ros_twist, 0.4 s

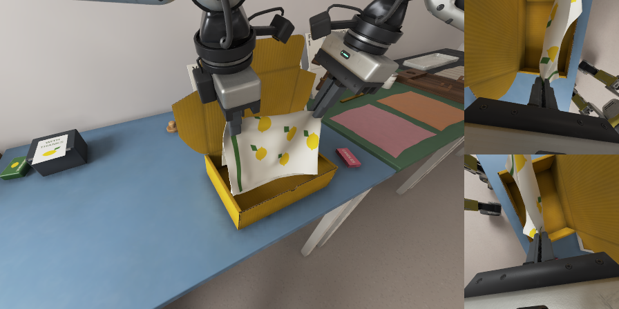R 464 -152 250, 11 22 -97, 91 37 19, 3. L 399 15 250, 24 -6 -97, -91 -36 -20, 4. Base. Head 3 43. Camera 123 4 438, 73 4 -68, 5 -100 0

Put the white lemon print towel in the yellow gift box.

right_twist: {linear: {x: 0.202, y: 0.017, z: -0.080}, angular: {x: 0.20, y: -0.38, z: 0.30}}
right_gripper: {position: 0.001}
left_twist: {linear: {x: 0.150, y: 0.000, z: -0.078}, angular: {x: 0.16, y: -0.38, z: 0.32}}
left_gripper: {position: 0.002}
cmd_vel: {linear: {x: 0.000, y: 0.000}, angular: {z: 0.000}}
head: {pan: 0.00, tilt: 0.00}
